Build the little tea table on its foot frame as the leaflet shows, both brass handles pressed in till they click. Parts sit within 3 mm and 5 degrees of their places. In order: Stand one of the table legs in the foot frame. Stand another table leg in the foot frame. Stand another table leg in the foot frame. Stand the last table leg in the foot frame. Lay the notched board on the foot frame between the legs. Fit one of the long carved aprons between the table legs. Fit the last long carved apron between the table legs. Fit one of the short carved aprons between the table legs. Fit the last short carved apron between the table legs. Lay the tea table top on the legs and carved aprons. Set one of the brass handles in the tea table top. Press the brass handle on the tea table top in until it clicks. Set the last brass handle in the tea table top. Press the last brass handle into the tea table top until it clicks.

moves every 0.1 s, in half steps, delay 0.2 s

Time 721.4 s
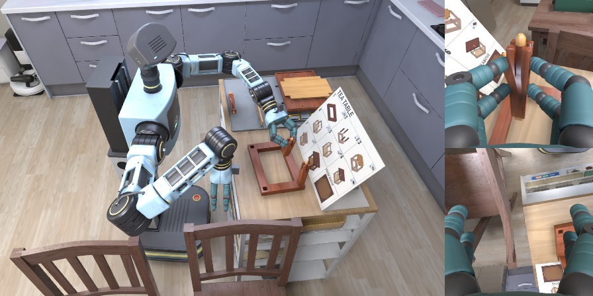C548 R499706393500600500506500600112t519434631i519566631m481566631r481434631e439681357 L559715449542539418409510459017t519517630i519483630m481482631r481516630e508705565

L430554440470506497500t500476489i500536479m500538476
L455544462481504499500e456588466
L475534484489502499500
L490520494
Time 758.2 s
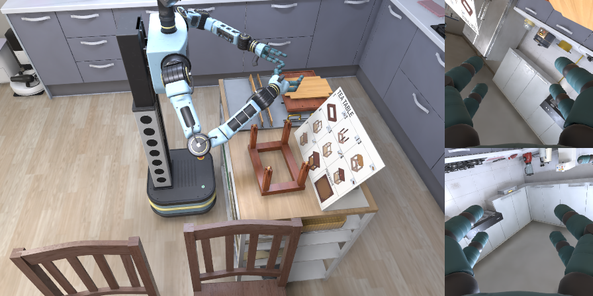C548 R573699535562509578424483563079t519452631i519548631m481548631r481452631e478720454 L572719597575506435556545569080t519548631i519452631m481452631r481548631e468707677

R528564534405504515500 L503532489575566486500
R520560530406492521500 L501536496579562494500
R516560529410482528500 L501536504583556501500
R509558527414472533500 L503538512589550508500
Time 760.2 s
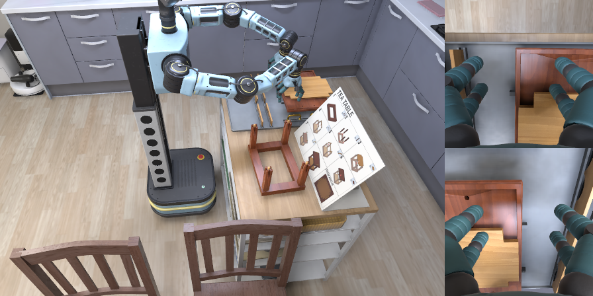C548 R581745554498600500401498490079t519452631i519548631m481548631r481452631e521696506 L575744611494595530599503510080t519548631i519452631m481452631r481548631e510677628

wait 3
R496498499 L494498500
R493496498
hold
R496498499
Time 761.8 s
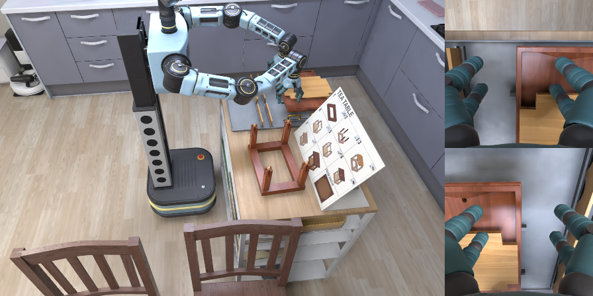C548 R580747553498600500401498490079t519452631i519548631m481548631r481452631e521697506 L575747610495595531599502510080t519548631i519452631m481452631r481548631e511678628

R494514508500500500500 L491506490501500502500
R490506509499500502500 L483500490500500506500
R479498508500500506500 L469496492499500511500
R468494504499500511500 L458494490498500515500
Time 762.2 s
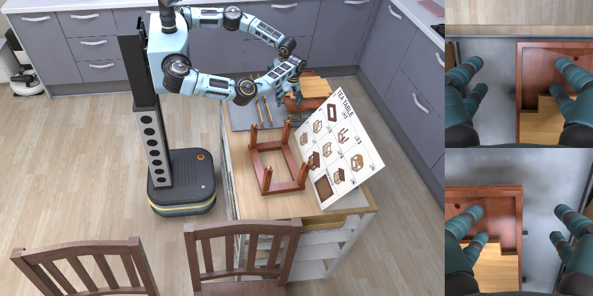C548 R580752554498600500401498490079t519452631i519548631m481548631r481452631e520699507 L575751609495595531599502510080t519548631i519452631m481452631r481548631e511680626

R459492501500498515500 L450492490498502515500
R454492498500498515500 L446494492497502513500
R450492499499498513500 L444496492499502511500r500498501
R448494499499498511500 L444496492r500497501
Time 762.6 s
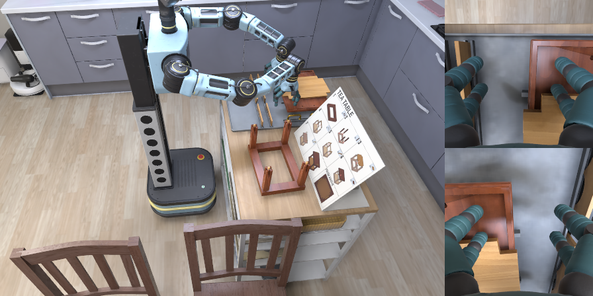C548 R576752554493600499401493491079t519452631i519548631m481548631r481451631e520699506 L569750608488595530599509511080t519548631i519452631m481452631r481550631e510680628

R448496497r500502500 L444498492
R450496497 L444498492
R450496497r500503500 L444500492r500495500
R450498497 L446500492
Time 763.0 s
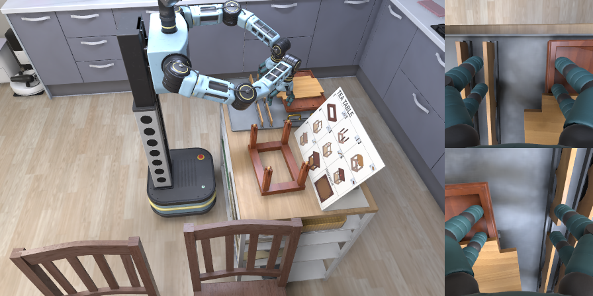C548 R569751553488599498401487491079t519452631i519548631m481548631r481450631e519702502 L561749607485594530599512511080t519548631i519452631m481452631r481550631e509677635

R448498497r500503501e494508469 L452500492r500495500
R450498499r500503501e496500468 L461500494
R456498499e499492471
R465498499t500500501e501492479 L486500495499502502500
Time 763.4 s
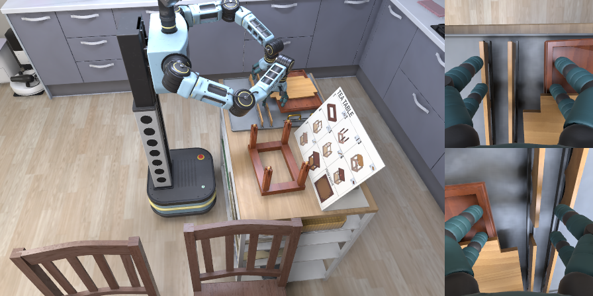C548 R561751552487599498401487491080t519452631i519548631m481548631r481451631e518705496 L552749606485594530599512511080t519548631i519452631m481452631r481548631e508675641

Rr500503500e501494489
hold
hold
Lr500499500
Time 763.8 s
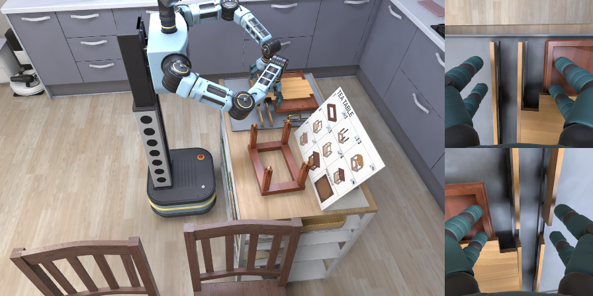C548 R555751552487599498401487491081t519451631i519548631m481548631r481451631e518704491 L550750606485594530599513511080t519548631i519452631m481452631r481547631e507675642

Rt500504500i500493500m500493500r500508500
Rt500510500i500484500m500484500r500516500
R496500501t500516500i500476499m500476499r500524499 L496500499
R495500497t500511500i500487500m500487500r500515500 L497500503
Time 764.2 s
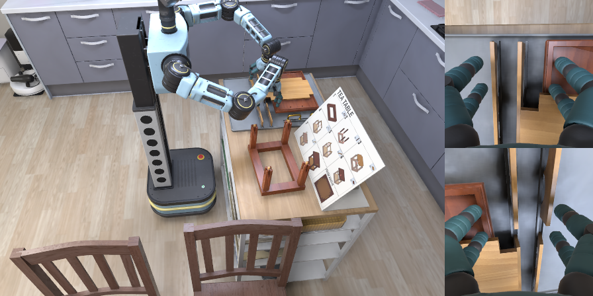C548 R555751552487599498401487491080t519451631i519547631m481547631r481452631e518704491 L550749605484594530599513511080t519548631i519452631m481452631r481547631e507675642

R505500495t500509499i500491499m500491499r500513499 L504498507r500499501
R523498492501498502500t500502499i500500499m500500499r500506499 L520498511
R546496494t500499500i500503500m500503500r500503500 L541496514r500500501
R570496500t500497500i500509500m500509500r500495500 L565496512r500501500
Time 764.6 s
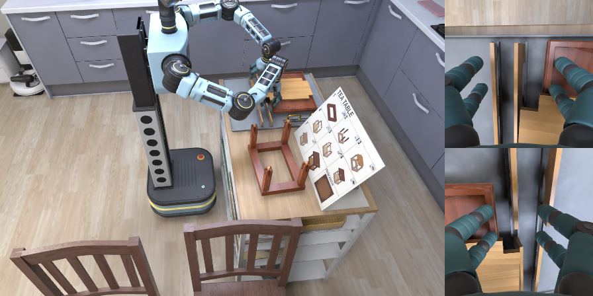C548 R555751552487599498401487491047t519465631i519529631m481529631r481465631e518704490 L550750606484594530599513511080t519548631i519452631m481452631r481547631e507675642

R582496505501498496500t500486501i500519501m500519501r500483501 L581496510501500498500
R574498507500500492500t500487500r500484500 L572498508500500494500
R547498504 L545500505
R519498501500500494500
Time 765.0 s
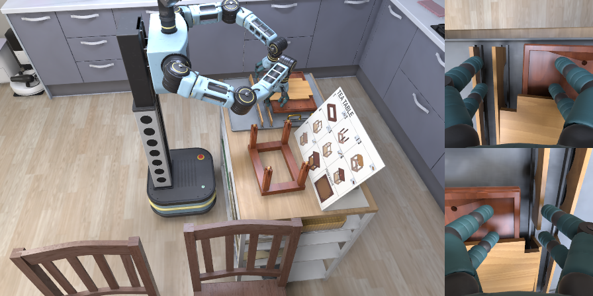C548 R565750551486599499402486490058t519462631i519536631m481536631r481464631e520700497 L559749608484594530598514510080t519548631i519452631m481452631r481547632e509677637

L502498501
R498498499
hold
hold
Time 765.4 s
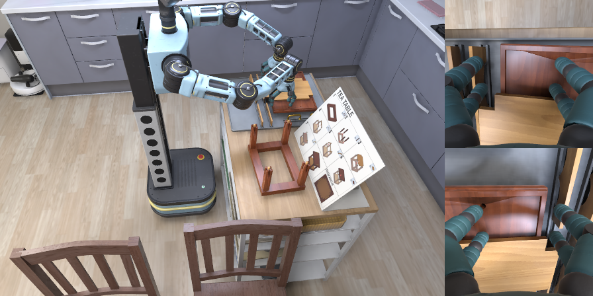C548 R571750552489599499401489490079t519452631i519547631m481547631r481452631e521698501 L565749609486594530599512510080t519548631i519452631m481452631r481548632e510678632

R504498499 L504498499
R510496497 L512498497
R527498499501502496500 L531498498501502496500
R539502500501504489500 L546498502500502492500
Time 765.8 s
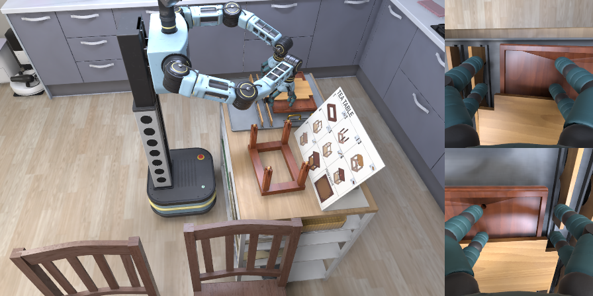C548 R571750552489599499401489490079t519452631i519547631m481547631r481452631e521698500 L565749609486594530599511510080t519548631i519452631m481452631r481548632e510678632

R542508501502506485500 L550504503500504485500
R534514503501506481500 L545508505501506481500
R520512505 L527510501502506483500
R506508507 L514508498
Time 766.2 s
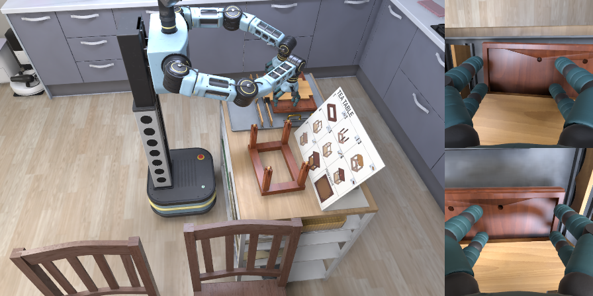C548 R577751552493600500401493491079t519452631i519547631m481547631r481452631e521697504 L572749609489595530599508510080t519548631i519452631m481452631r481548632e511680626

R499502511 L502504493500502494500
R495500514 L499502488
R497500513499500498500 L498500486
R497498511 L498500486
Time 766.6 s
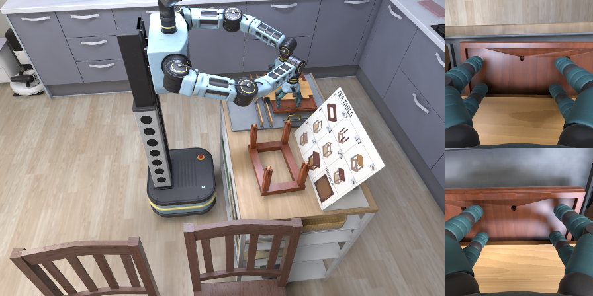C548 R580753553499600500400499493079t519452631i519547631m481547631r481452631e521697504 L577751609497595531600501507080t519548631i519452631m481452631r481548632e511681625

R497498511m500501500
Lr500501499
Rm500501499
hold
